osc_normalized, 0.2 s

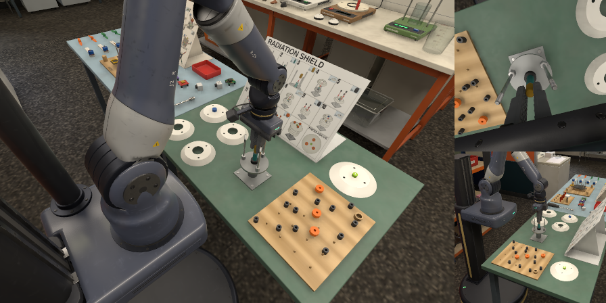R 410 2 134, -1 0 -100, 0 100 0, 13. Base. Camera 11 -330 644, 45 52 -72, 77 -64 2

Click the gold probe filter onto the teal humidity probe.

[0.003, -0.005, -0.012, 0.000, 0.000, 0.000, 1.00, 0.000, 0.000, 0.000]
